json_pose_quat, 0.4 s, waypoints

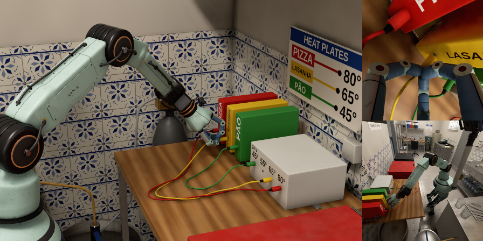R 645 336 54, 65 -5 -75, 29 -90 32, 1, tips 0 -9 133, 4 3 130, -8 7 134. Base. Camera -13 -1258 817, 29 88 -37, 95 -31 0
{"arm": {"position": [0.645, 0.336, 0.054], "rotation": [0.102, 0.915, 0.198, 0.335], "gripper": 0.001, "thumb": [0.000, -0.009, 0.133], "index": [0.004, 0.003, 0.130], "middle": [-0.008, 0.007, 0.134]}, "base": [0.000, 0.000, 0.000]}

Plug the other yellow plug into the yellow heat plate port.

{"arm": {"position": [0.660, 0.337, 0.055], "rotation": [0.102, 0.916, 0.197, 0.335], "gripper": 0.005, "thumb": [0.000, 0.007, 0.121], "index": [-0.011, -0.006, 0.117], "middle": [0.012, -0.006, 0.115]}}
